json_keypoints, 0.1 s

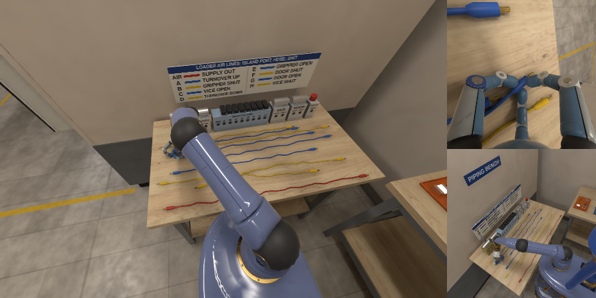R 563 287 7, -18 52 -84, 70 66 26, 16, tips 0 -15 133, 15 9 133, -13 9 133. Base. Head -12 52. Camera 13 135 710, 60 -13 -79, -21 -98 0
{"arm": {"points": [585.0, 225.1, 106.9, 550.7, 275.5, 2.1, 575.6, 299.2, 11.3], "thumb": [0.0, -15.2, 132.8], "index": [14.5, 8.6, 132.5], "middle": [-12.6, 8.6, 132.7]}, "base": [0.0, 0.0, 0.000], "head": [-0.209, 0.907]}

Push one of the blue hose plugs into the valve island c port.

{"arm": {"points": [585.2, 225.6, 103.3, 551.3, 276.8, -1.1, 574.3, 298.7, 7.3], "thumb": [0.0, -14.7, 131.5], "index": [12.3, 7.5, 131.0], "middle": [-9.0, 5.6, 131.1]}, "base": [0.1, 0.0, 0.000]}
